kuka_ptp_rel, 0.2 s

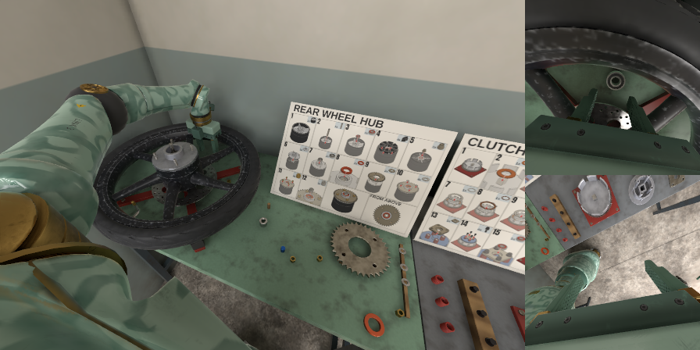R joints 30 137 -22 114 161 -93 28, 314 -477 341, 1 1 -100, 1 -100 -1, 110. L joints 96 60 -107 54 -105 87 -22, 529 561 63, -1 1 -100, 18 -98 -1, 54. Torso joints 291. Base. Head 35 45. Camera 152 47 529, 58 41 -71, 57 -82 0

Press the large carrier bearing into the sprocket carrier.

R: PTP_REL {A1 -0.10, A2 -0.01, A3 0.07, A4 -0.04, A5 0.00, A6 0.01, A7 0.02}
L: PTP_REL {A1 -0.54, A2 -0.36, A3 0.12, A4 -0.61, A5 0.30, A6 -0.39, A7 -0.10}
